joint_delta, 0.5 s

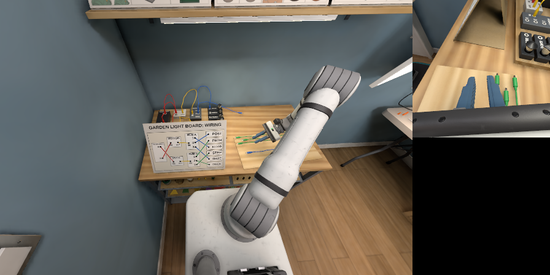R joints 41 50 101 34 76 9, 449 -183 109, -8 80 -60, 96 22 15, 19. Torso joints 520. Base. Camera -3 144 772, 59 -4 -80, -7 -100 0

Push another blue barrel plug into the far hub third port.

R551586450490521574500 B500500500
